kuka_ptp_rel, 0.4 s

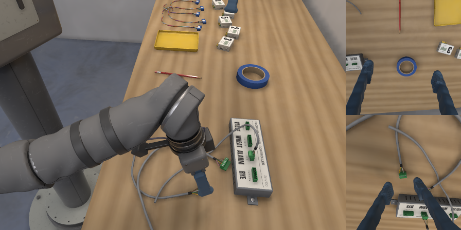R joints 65 10 -55 71 90 -112 41, 664 -13 917, 20 17 -96, -69 73 -1, 45. L joints 135 -12 128 86 17 88 114, 533 431 1138, 0 0 -100, -18 98 0, 124. Camera 759 -313 1443, -34 60 -72, 86 51 1

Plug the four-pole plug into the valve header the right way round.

R: PTP_REL {A1 -0.58, A2 0.08, A3 -0.14, A4 -0.11, A5 -0.75, A6 0.84, A7 -0.60}
